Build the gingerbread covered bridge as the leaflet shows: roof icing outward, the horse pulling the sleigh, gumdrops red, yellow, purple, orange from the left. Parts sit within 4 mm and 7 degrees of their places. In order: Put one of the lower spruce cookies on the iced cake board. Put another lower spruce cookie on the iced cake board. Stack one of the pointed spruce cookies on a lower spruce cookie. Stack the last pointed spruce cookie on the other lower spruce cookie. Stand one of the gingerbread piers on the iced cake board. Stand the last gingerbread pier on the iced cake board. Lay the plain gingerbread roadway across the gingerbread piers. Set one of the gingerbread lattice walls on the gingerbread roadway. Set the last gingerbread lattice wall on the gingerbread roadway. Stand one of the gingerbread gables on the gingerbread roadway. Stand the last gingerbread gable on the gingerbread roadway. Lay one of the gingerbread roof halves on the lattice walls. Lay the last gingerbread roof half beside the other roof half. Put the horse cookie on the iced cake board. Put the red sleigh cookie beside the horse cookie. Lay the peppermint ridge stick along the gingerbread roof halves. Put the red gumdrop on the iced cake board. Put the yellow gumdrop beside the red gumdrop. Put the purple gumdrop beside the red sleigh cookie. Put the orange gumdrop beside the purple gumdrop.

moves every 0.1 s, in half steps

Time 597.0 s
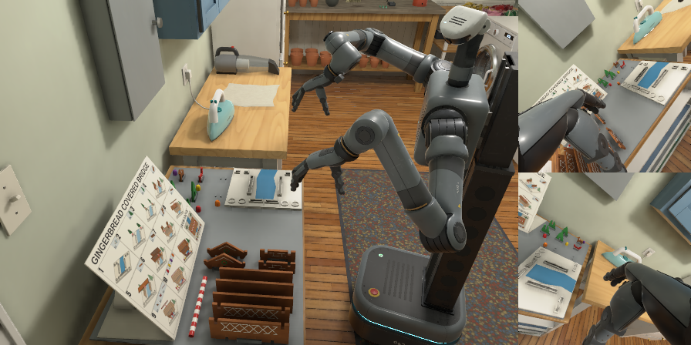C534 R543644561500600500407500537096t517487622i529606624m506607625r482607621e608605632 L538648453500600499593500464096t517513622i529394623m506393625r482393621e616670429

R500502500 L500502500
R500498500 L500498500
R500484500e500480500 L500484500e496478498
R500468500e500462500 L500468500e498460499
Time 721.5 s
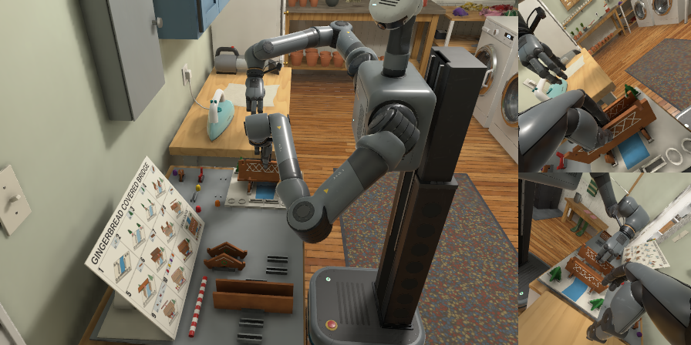C534 R495656578500600500491500400075t517501624i528592625m506593625r487540567e580597634 L501677523500600499493499400002t517463623i524445625m506444624r486457556e532648419

hold
hold
hold
L503502499503500499500
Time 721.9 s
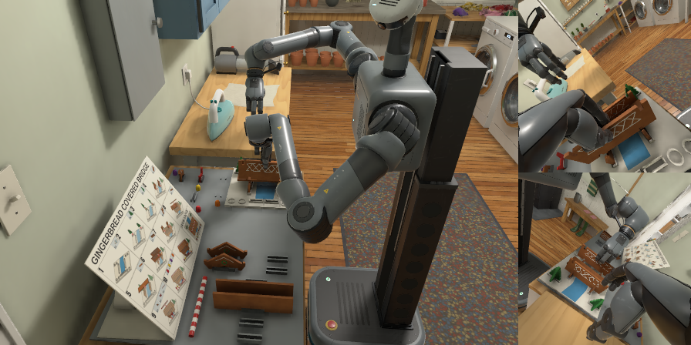C534 R495656578500600500491500400075t517501624i528592625m506593625r487540567e580597635 L501677524500600499493499400002t517463623i524445625m506444624r486457556e532648420

L499506497505498498500
L497510496506498497500
L499510497506500497500
L500510500
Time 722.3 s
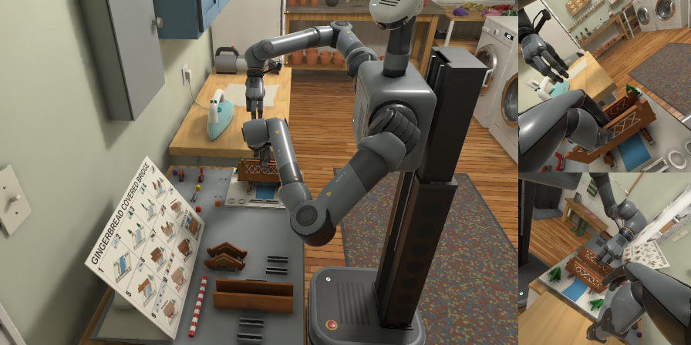C534 R495656578500600500491500400075t517501624i528592625m506593625r487540567e580597635 L501679523502600504493504400002t517463623i524445625m506444624r486457556e534650418

L502512501
L504512502
L504510502
L504510502
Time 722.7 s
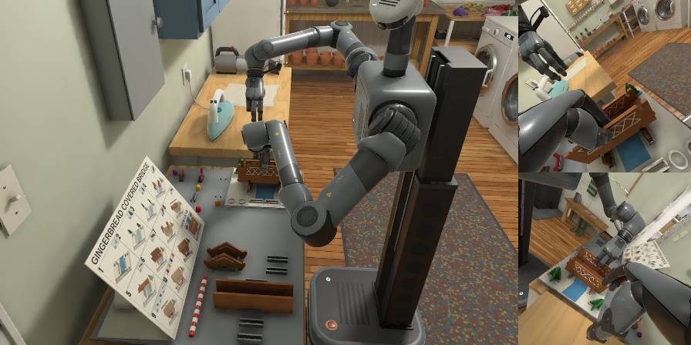C534 R495656578500600500491500400075t517501624i528592625m506593625r487540567e580597635 L501681524502600504493504400002t517463623i524445625m506444624r486457556e535651419

L504512500
L503512499
L503512499
L503512499
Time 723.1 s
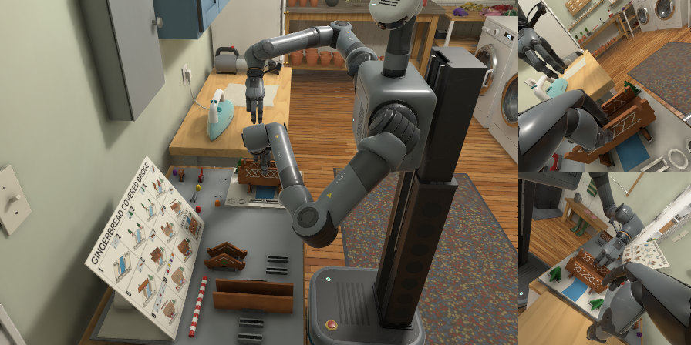C534 R495656578500600500491500400075t517501624i528592625m506593625r487540567e580597634 L501683524502600504493504400002t517463623i524445625m506444624r486457556e536651419

L503512499
L504510500
L504510500
L503512499
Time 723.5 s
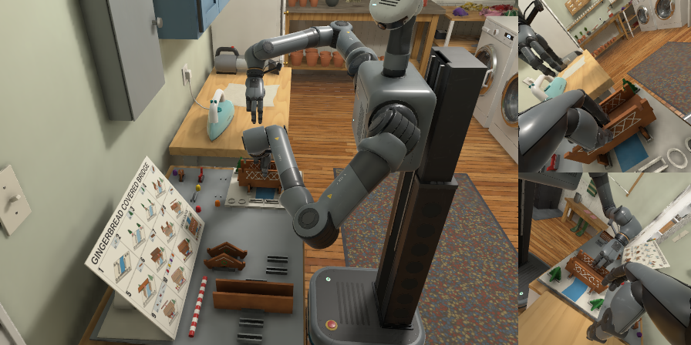C534 R495656578500600500491500400075t517501624i528592625m506593625r487540567e580597634 L501685524502600504493504400002t517463623i524445625m506445624r486457556e536652419

L502512501
L502508501
L503504499
hold
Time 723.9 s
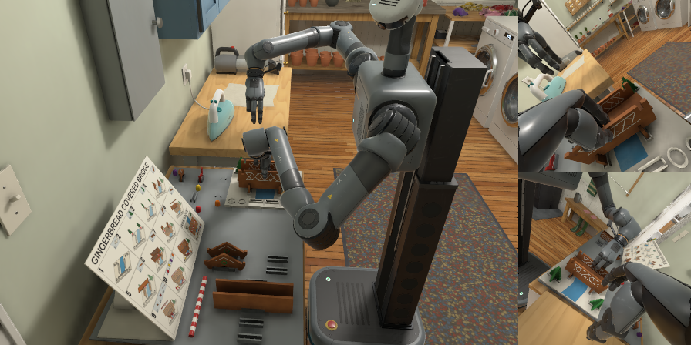C534 R495656578500600500491500400075t517501624i528592625m506593625r487540567e580597634 L501687524502600504493504400002t517463623i524445625m506445624r486457556e536653419

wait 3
Lt502492497i500506498m500503498
Lt500499500i500501500m500501500
Lt500501500i500499500m500499500
Lt500501500i500498500m500498500
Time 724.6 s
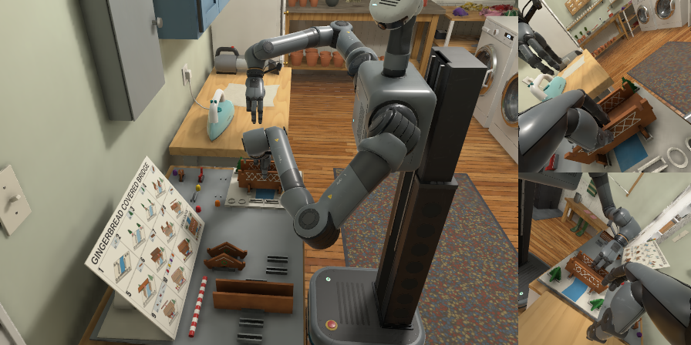C534 R495656578500600500491500400075t517501624i528592625m506593625r487540567e580597634 L501687524502600504493504400005t517465624i524444626m506443625r486457556e537653419

Lt500501500i500498500m500498500
Lt500502500i500497500m500497500
Lt500507500i501492499m500494500r500502504
Lt500506500r500501505
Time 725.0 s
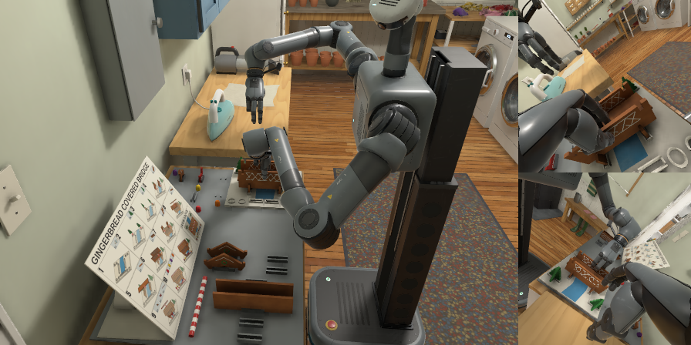C534 R495656578500600500491500400075t517501624i528592625m506593625r487540567e580597634 L501687524502600504493504400011t517468624i525440625m506440624r486457557e537653419

Lt500503500i500495499r500501505
Li500499500r500501506
L503492499
L503474499r500501504
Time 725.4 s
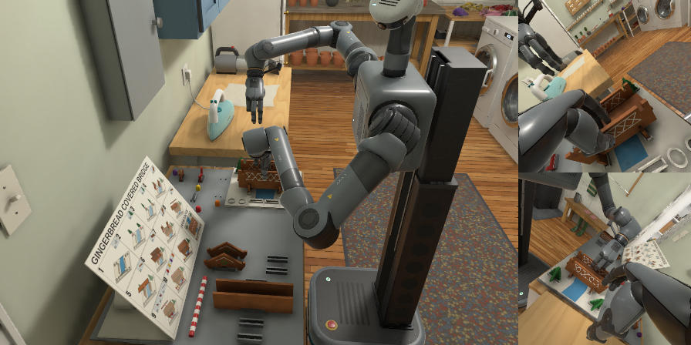C534 R495656578500600500491500400075t517501624i528592625m506593625r487540567e580597634 L501685524502600504493504400018t517471624i525436625m506436624r487459565e536653419

L499458488
L493454471
L483470443497500496500
L472496414497500494500
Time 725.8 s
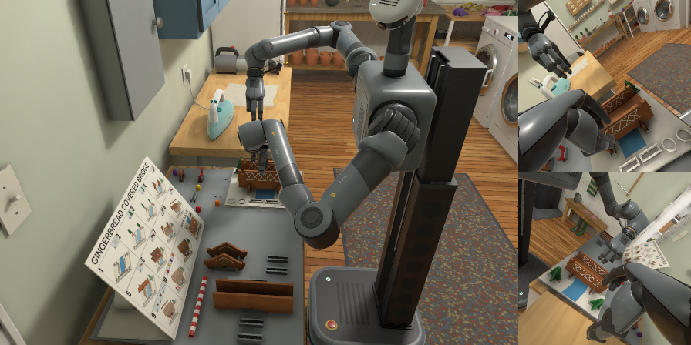C534 R495656578500600500491500400075t517501624i528592625m506593625r487540567e580597634 L498677515504600503493503400018t517471624i525436625m506436624r487460566e536648414

L463514396498500495500
L462518390498500495500
L462518390498500492500
L462518390498500492500
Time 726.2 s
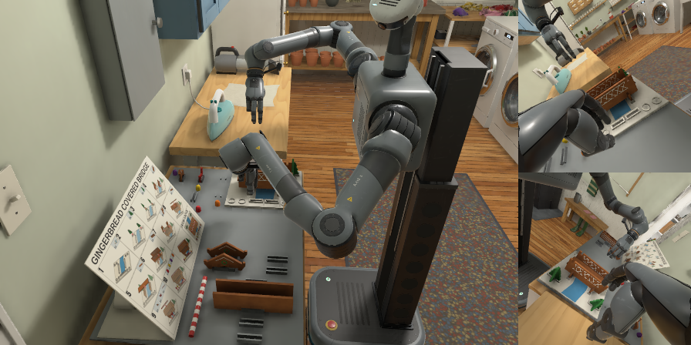C534 R495656578500600500491500400075t517501624i528592625m506593625r487540567e580597635 L489681490509600502494503400018t517471624i525436625m506436624r487460566e544643403

L461518392497500494500
L462518390497500494500
L462518390497500494500
L463518391497500494500
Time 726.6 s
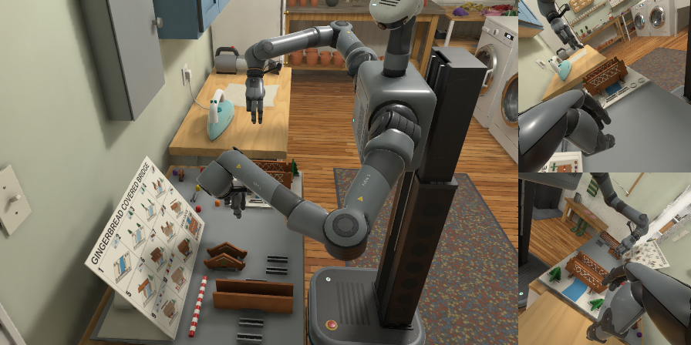C534 R495656578500600500491500400075t517501624i528592625m506593625r487540567e580597634 L480684466513599501493502400018t517471624i525436625m506436624r487460566e548639397

L465518397496500495500
L467516402496500495500
L476518423497500496500
L486526454
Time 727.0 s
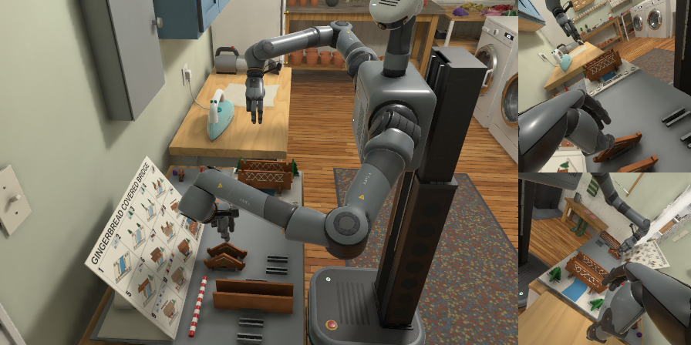C534 R495656578500600500491500400075t517501624i528592625m506593625r487540567e580597634 L474688447517599500494501400018t517471624i525436625m506436624r487460566e548637397

L494524481498500499500
hold
L504502500
hold
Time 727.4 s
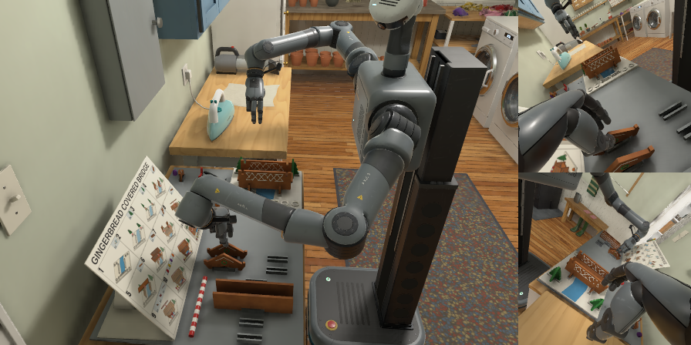C534 R495656578500600500491500400075t517501624i528592625m506593625r487540567e580597634 L473690446517599499493500400018t517471624i525436625m506436624r487460566e548638397

hold
L503514499
L503528499
L504532500
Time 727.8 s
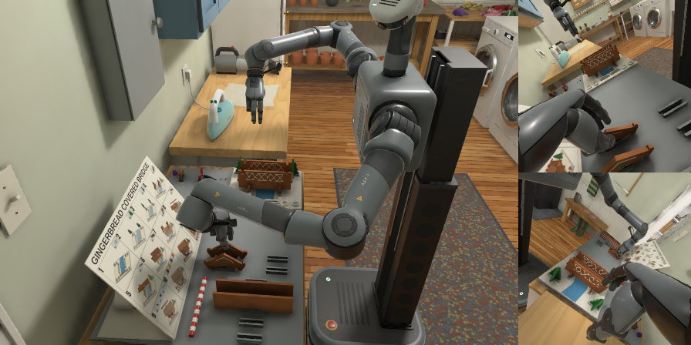C534 R495656578500600500491500400075t517501624i528592625m506593625r487540567e580597634 L473694446517598499493500400018t517471624i525436625m506436624r487460566e548639398

L504530500t500497500i500503500m500502500
L503520499t500494500i500505500m500505500
L503508499i499506500
L504502500t500495500i499506500m500505500
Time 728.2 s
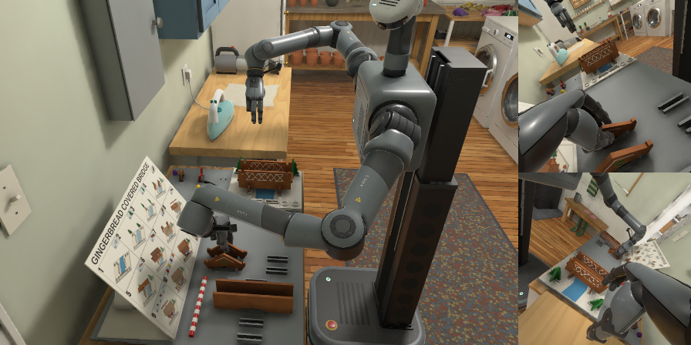C534 R495656578500600500491500400075t517501624i528592625m506593625r487540567e580597634 L473697446517598499493500400008t517465624i525441625m506441624r487460566e548641399

Lt500495500i499506500m500505500
Lt500495500i499506500m500505500
Lt500498499i500502499m500500499
Lt501493497i500503498m500502498
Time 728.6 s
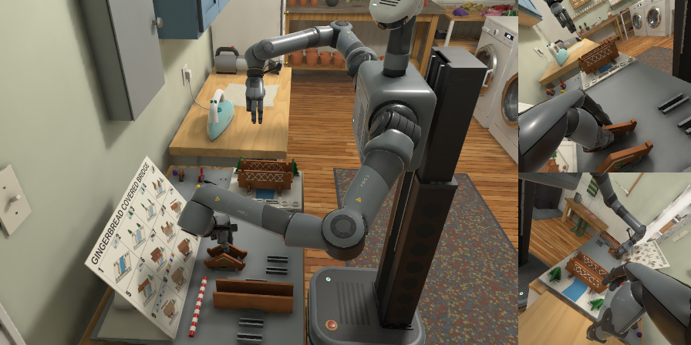C534 R495656578500600500491500400075t517501624i528592625m506593625r487540567e580597634 L473697446517599499493500400004t516465624i524444625m506443625r487460566e548641399

Lt501489496i500505498m500503498r500500497
Lt502487496i499506498m500505498
Li499507497r500500497
Lm500505498r500500497
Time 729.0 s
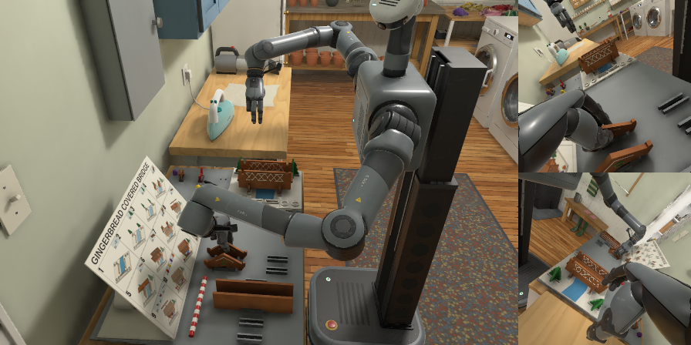C534 R495656578500600500491500400075t517501624i528592625m506593625r487540567e580597634 L473698446517599499493500400002t517463623i524444625m506443624r487460563e548641399

hold
L503500499r500500497
hold
Lr500499497
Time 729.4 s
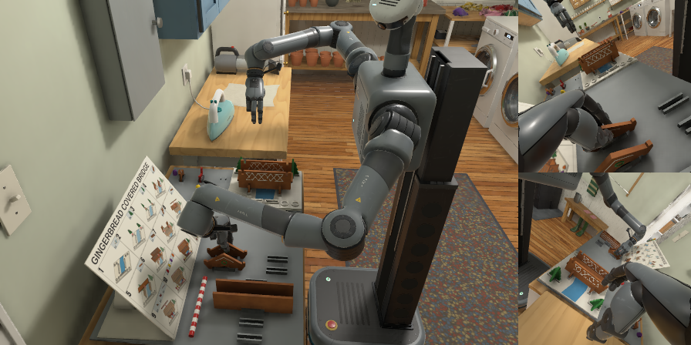C534 R495656578500600500491500400075t517501624i528592625m506593625r487540567e580597634 L473698446517599499493500400002t517463623i524444625m506443624r487460560e548641399

L504500497
hold
L503500499r500499498
L503490499
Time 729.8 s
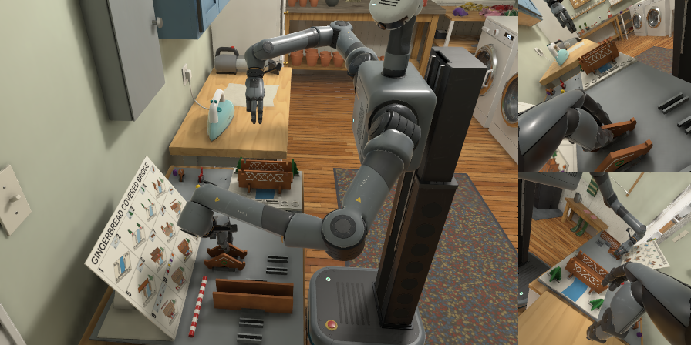C534 R495656578500600500491500400075t517501624i528592625m506593625r487540567e580597634 L473697446517598499493500400002t517463623i524444625m506444624r487458557e548641399

L503474499e478490511
L505464512500492500500e483486507
L508460536500480500500
L512460566500466500500
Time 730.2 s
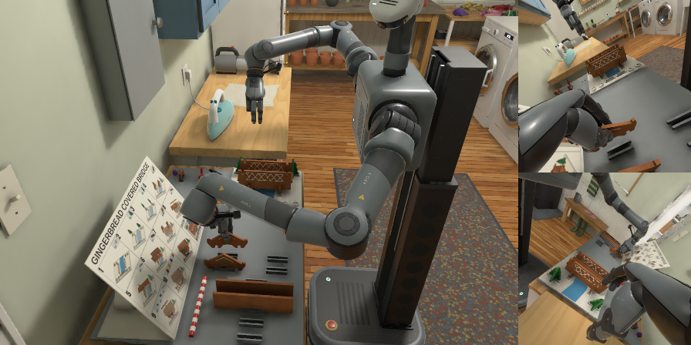C534 R495656578500600500491500400075t517501624i528592625m506593625r487540567e580597635 L474689452517599500504500400002t517463623i524444625m506444624r486458556e549638397

L513460589500452500500
L514460603500444500500
L517460607500442500500
L517460607502442501500
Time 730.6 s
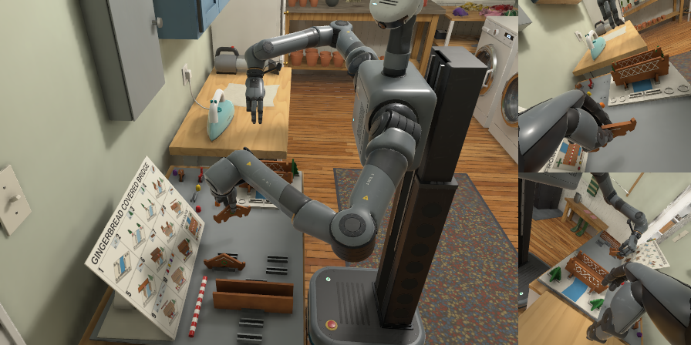C534 R495656578500600500491500400075t517501624i528592625m506593625r487540567e580597635 L476681474516598506544499410002t517463623i524444625m506444624r486458556e551637395

L516460609502442501500
L515460611502442501500
L515460611499442502500
L515460611499444502500
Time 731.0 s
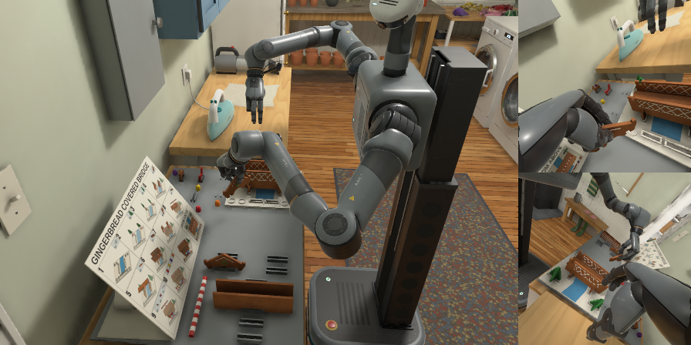C534 R495656578500600500491500400075t517501624i528592625m506593625r487540567e580597635 L478672499512599512578499437002t517463623i524444625m506444624r486458556e546642401

L515460611501444503500
L517460612499442502500
L517462612499442502500
L515478602499448502500
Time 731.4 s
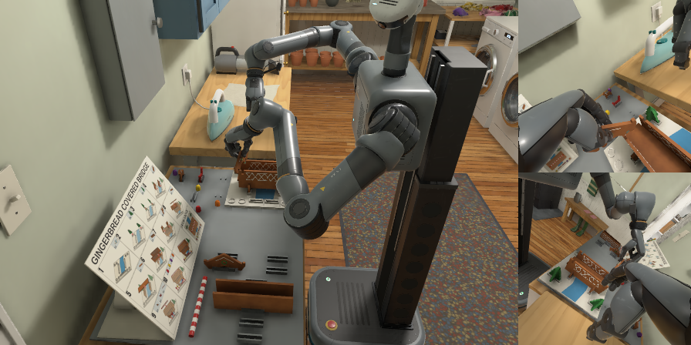C534 R495656578500600500491500400075t517501624i528592625m506593625r487540567e580597635 L481663523504599517597500476002t517463623i524444625m506444624r486458556e531649423

L513504585500456500500
L510526558500470500500
L507538524
L504532502
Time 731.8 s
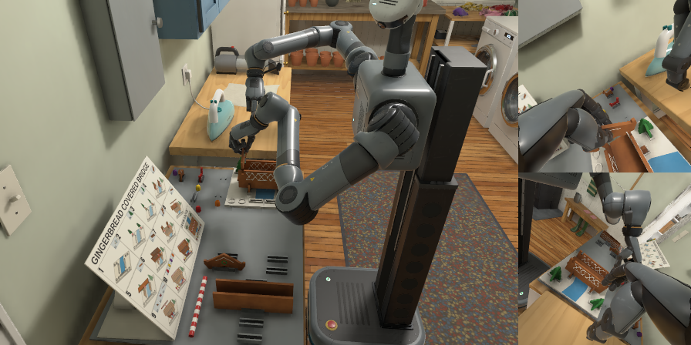C534 R495656578500600500491500400075t517501624i528592625m506593625r487540567e580597635 L482669533502599517600499493002t517463623i524444625m506444624r486458556e526652439

L502516496
hold
hold
hold
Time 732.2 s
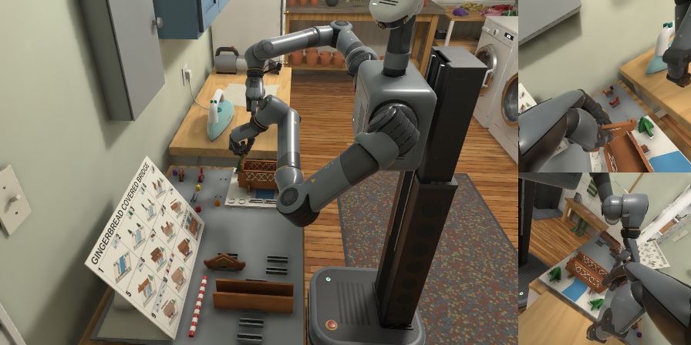C534 R495656578500600500491500400075t517501624i528592625m506593625r487540567e580597635 L482670533501599517600500493002t517463623i524444625m506444624r486458556e527653439

L503504499
L502508501497498501500
L501510503
L503510504499500502500
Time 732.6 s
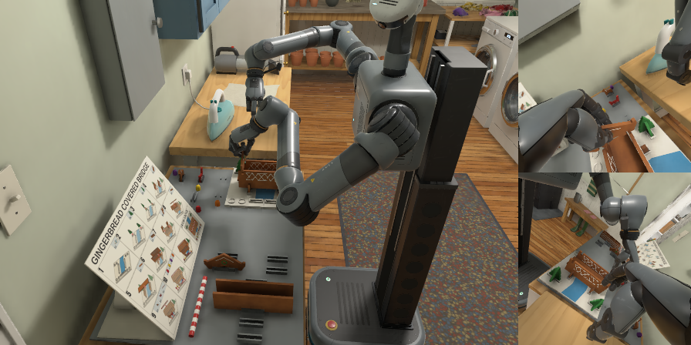C534 R495656578500600500491500400075t517501624i528592625m506593625r487540567e580597635 L481671533501599516600500494002t517463623i524444625m506444624r486458556e527653440

L504510502499500502500
L503512499
L503512499
L503512499
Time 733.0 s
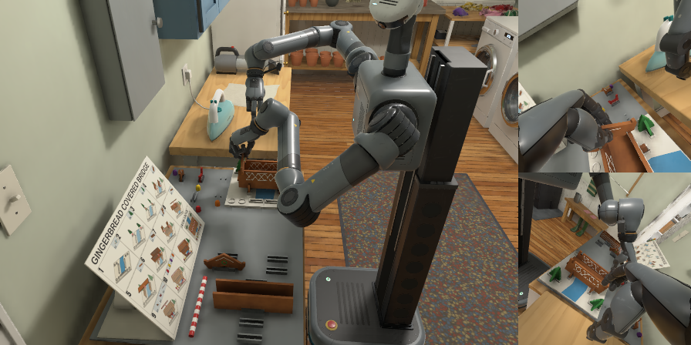C534 R495656578500600500491500400075t517501624i528592625m506593625r487540567e580597635 L481673533500599515600500494002t517463623i524444625m506444624r486458556e528653439

L502512501
L502512501
L503510499
L503510499
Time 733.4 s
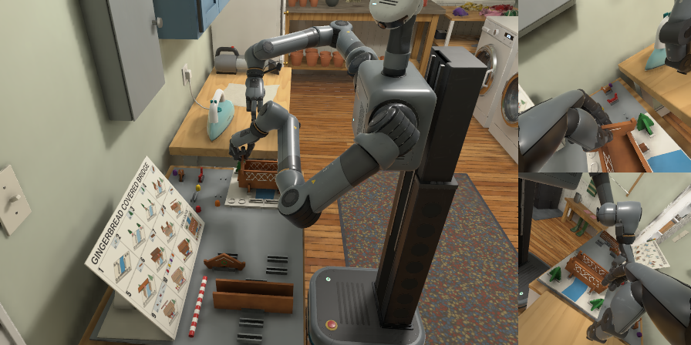C534 R495656578500600500491500400075t517501624i528592625m506593625r487540567e580597635 L481676534500599515600500494002t517463623i524444625m506444624r486458556e528654439

L503512499
L504512500
L504512500
L503512499
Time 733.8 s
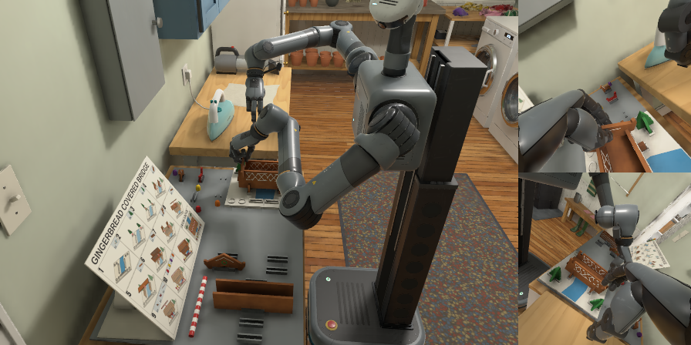C534 R495656578500600500491500400075t517501624i528592625m506593625r487540567e580597635 L481678534500599515600500494002t517463623i524444625m506444624r486458556e529655439

L503510499
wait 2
Lt501494498i500503499m500503499
Lt500501500i500501500m500501500
Li500499500m500499500
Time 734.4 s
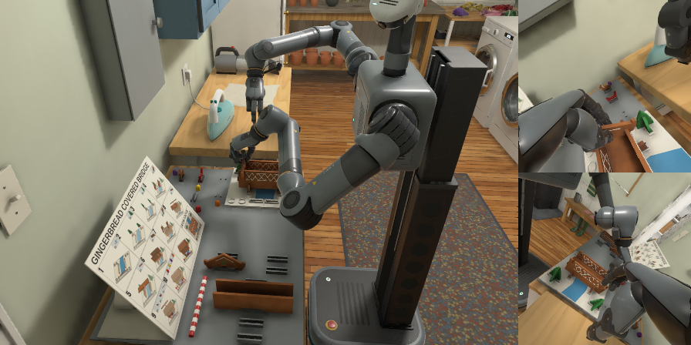C534 R495656578500600500491500400075t517501624i528592625m506593625r487540567e580597635 L481679533500599515600501494004t517464624i524443625m506443624r486458556e529655439

Lt500501500i500498500m500498500
Lt500501500i500497500m500497500
Lt500503500i500497500m500497500
Lt500506500i501494500m500495500r500501504
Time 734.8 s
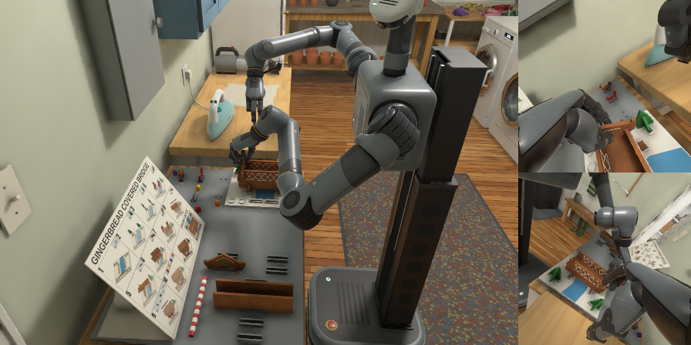C534 R495656578500600500491500400075t517501624i528592625m506593625r487540567e580597635 L481679533500599515600500494010t516466624i525440625m506440624r487458556e529655439

Lr500501505
Lm500497500r500501505
Lr500501506
L503490499r500501505e487488502
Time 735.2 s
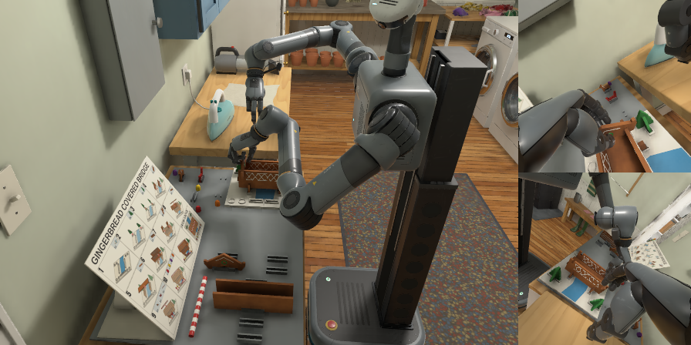C534 R495656578500600500491500400075t517501624i528592625m506593625r487540567e580597635 L481679533501599515600500494018t516470624i525436625m506436624r487460564e529655439

L503470499
L502462488499504502500r500500502
L501466469498514504500
L498482437495528504500
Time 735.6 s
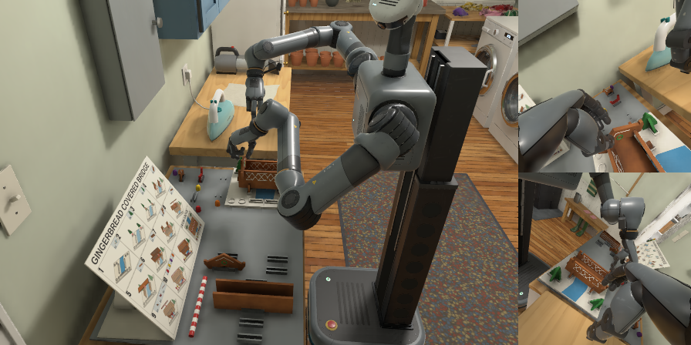C534 R495656578500600500491500400075t517501624i528592625m506593625r487540567e580597634 L481672529500599514599502486018t516471624i525436625m506436624r487460567e528652435

L494504406492542507500
L494520385493552510500
L494522381493554510500e560448373
L494522381491554509500
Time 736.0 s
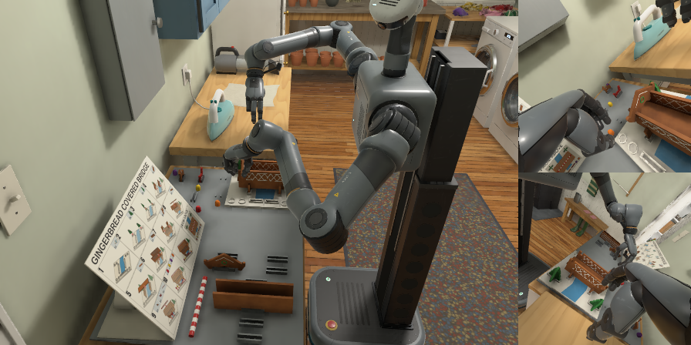C534 R495656578500600500491500400075t517501624i528592625m506593625r487540567e580597635 L479675504497600508586506450018t516471624i525436625m506436624r487460567e539645409

L492524380491554509500
L492524380493554510500
L492524380493554510500
L491524379491554509500
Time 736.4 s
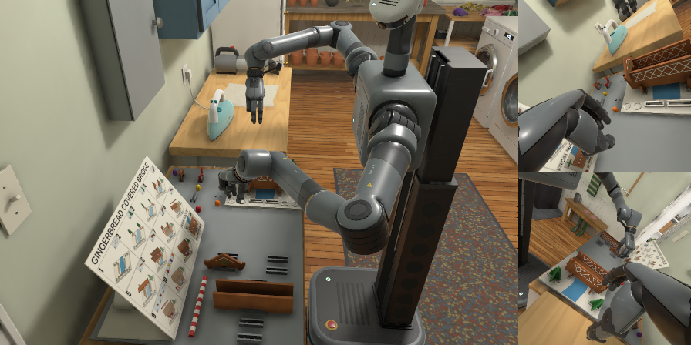C534 R495656578500600500491500400075t517501624i528592625m506593625r487540567e580597635 L477680478492600502557506418018t516471624i525436625m506436624r487460567e554626389

L489522378491552509500
L491522379493552510500
L492522380493554510500
L493520383492554507500
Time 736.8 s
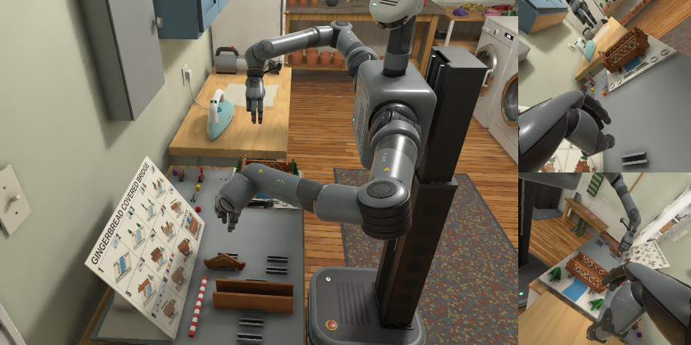C534 R495656578500600500491500400075t517501624i528592625m506593625r487540567e580597635 L475684451485599500520503402018t516471624i525436625m506436624r487460567e561612385

L495520388492550507500
L498524412494540506500
L499530447496524503500
L502526476498512499500
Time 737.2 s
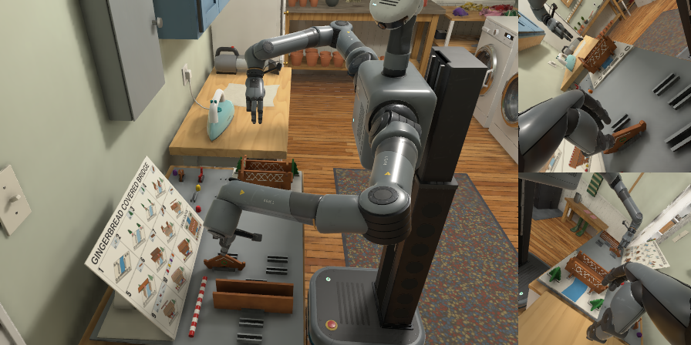C534 R495656578500600500491500400075t517501624i528592625m506593625r487540567e580597635 L473689435481598501495500400018t516471624i525436625m506436624r487460567e562614385

L504512493
hold
hold
hold
